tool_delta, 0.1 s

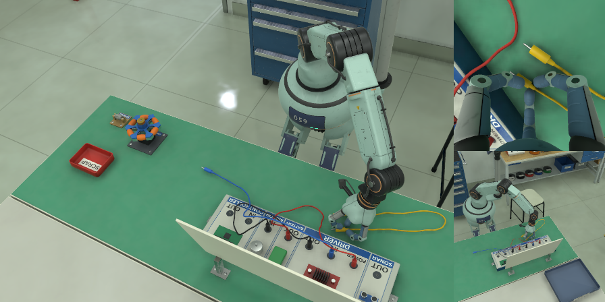R 239 1185 701, -30 95 1, 95 30 -3, 17, tips 0 -17 130, 14 8 133, -14 8 132. Base. Camera 1191, -7 75 66, 100 9 0

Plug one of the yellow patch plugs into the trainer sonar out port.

R501503507499501500494t500500503i495498500m504498500
